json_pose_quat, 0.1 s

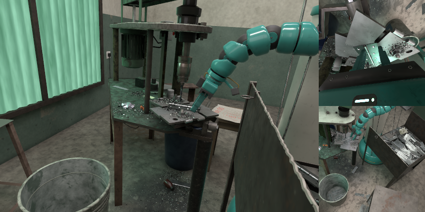R 35 -482 644, -4 -42 -91, 100 2 -5, 36. Camera 757 -403 898, -90 -28 -35, -32 95 7
{"arm": {"position": [0.035, -0.482, 0.644], "rotation": [0.134, 0.679, 0.702, -0.169], "gripper": 0.036}}

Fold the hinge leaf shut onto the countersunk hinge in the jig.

{"arm": {"position": [0.036, -0.460, 0.644], "rotation": [0.130, 0.656, 0.727, -0.157], "gripper": 0.033}}
